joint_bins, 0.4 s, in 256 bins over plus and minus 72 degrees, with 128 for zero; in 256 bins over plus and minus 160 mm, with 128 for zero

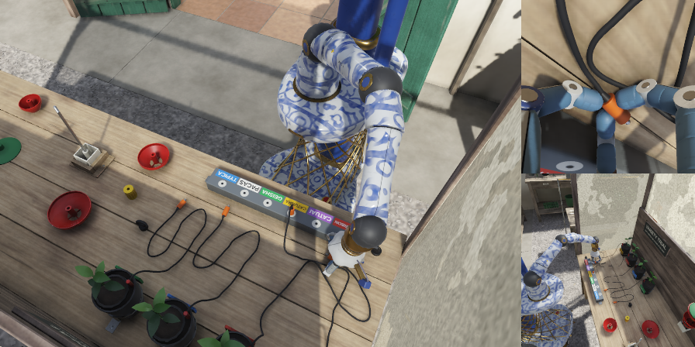R joints -60 66 -36 61 27 68 90, 502 366 802, -1 -19 -98, 50 -85 16, 13, tips 0 -14 131, 14 8 132, -12 5 131. Torso joints 501. Base. Camera 903 477 1805, -41 -37 -83, -62 78 -4

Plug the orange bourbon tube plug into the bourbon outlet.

125 120 123 136 131 128 128 0 128 127 129 130 129 130 126 129 130 129 128 128 128
